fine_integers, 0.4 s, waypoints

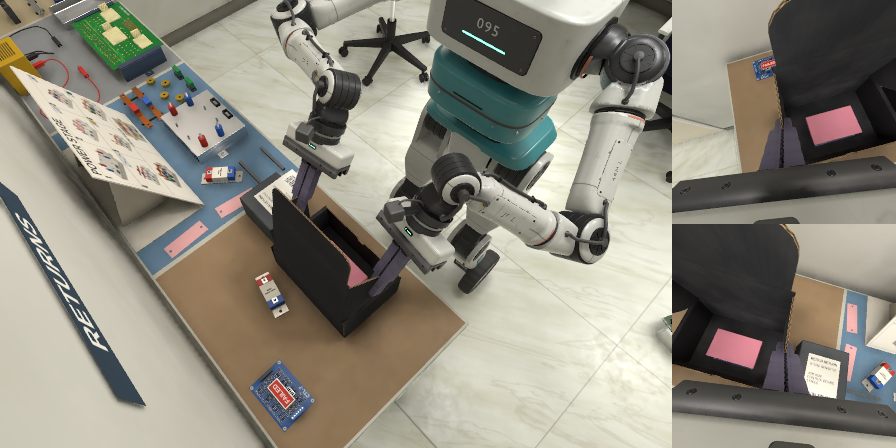R 595 -73 153, 54 4 -84, 10 -99 2, 2. L 605 155 153, 54 -8 -84, -17 -98 -2, 2. Base. Camera 835 330 888, -32 -38 -87, -72 69 -4
59531,-7315,15274,-30026,-1669,-8851,219,60476,15492,15287,29755,-2668,8773,223,0,0,0

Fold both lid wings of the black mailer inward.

58089,-5929,13274,-29156,1418,-12088,0,58729,14396,13287,28953,311,12030,26,41,21,3
